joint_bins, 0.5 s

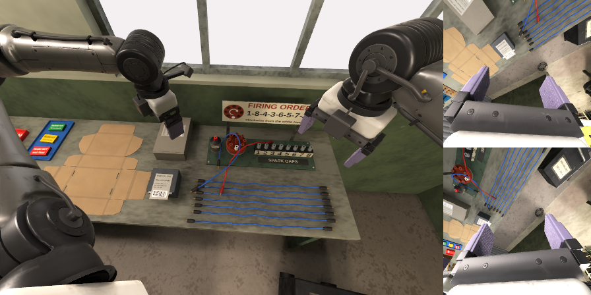R joints 106 3 -88 77 -75 96 -105, 511 84 538, 0 0 -100, 0 -100 0, 94. L joints 14 103 -6 135 105 -87 42, 313 404 469, 0 0 -100, 0 -100 0, 94. Torso joints 525. Base. Head 49 56. Camera 206 54 842, 36 42 -83, 76 -65 0

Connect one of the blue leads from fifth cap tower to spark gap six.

128 128 128 128 128 128 128 255 128 128 128 128 128 128 128 255 128 195 62 192 128 128
